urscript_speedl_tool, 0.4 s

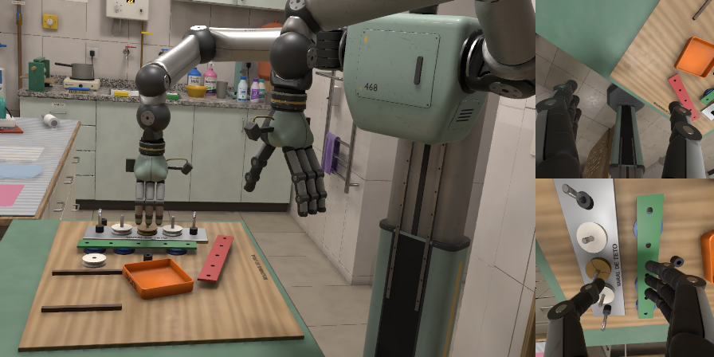R -247 438 1313, -1 100 0, 19 0 -98, 58, tips 0 -39 145, 23 37 146, 0 37 147, -23 37 146. L 44 264 955, 0 100 0, -71 0 71, 126, tips 0 76 145, 23 -74 147, 0 -74 147, -23 -74 147. Base. Camera 527, 2 24 97, 100 -9 0

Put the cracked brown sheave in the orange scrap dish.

speedl(in_tool([-0.001, -0.112, 0.041, 0.00, 0.00, 0.00]), a=5) # right
rq_move(134) # right
set_thumb([0.000, 0.000, 0.000]) # right
set_index([0.000, 0.000, 0.000]) # right
set_middle([0.000, 0.000, 0.000]) # right
set_ring([0.000, 0.000, 0.000]) # right
speedl(in_tool([-0.001, 0.002, -0.001, 0.00, 0.00, 0.00]), a=5) # left
rq_move(0) # left
set_thumb([0.000, 0.000, 0.000]) # left
set_index([0.000, 0.000, 0.000]) # left
set_middle([0.000, 0.000, 0.000]) # left
set_ring([0.000, 0.000, 0.000]) # left
set_base([0.000, 0.000, 0.000])
